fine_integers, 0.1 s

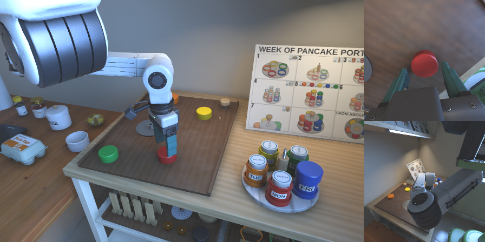R 601 -17 62, 0 0 -100, -65 -76 0, 66. Base. Camera 51 -287 531, 79 31 -54, 33 -94 -5
60086,-1710,6157,29441,-10940,-10,6589,0,0,0

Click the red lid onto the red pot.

60108,-1722,6004,29462,-10935,-15,6589,24,2,0
